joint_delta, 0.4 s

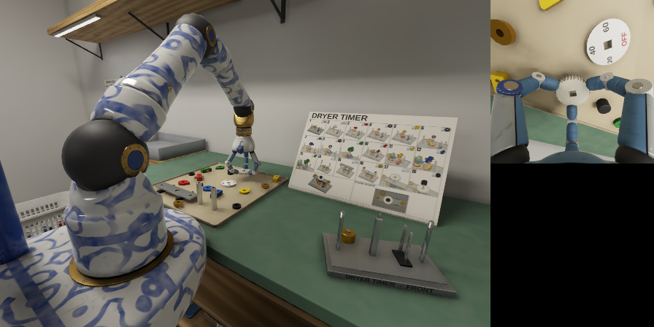R joints -14 44 -2 83 2 53 -75, 591 117 33, 1 0 -100, 6 100 0, 46, tips 0 -30 133, 28 15 132, -27 15 133. Torso joints 522. Base. Camera -95 -360 320, 79 54 -29, 57 -82 0

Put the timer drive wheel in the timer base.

R589387494640505475434485t500501499i497499499m503499499 B500500500
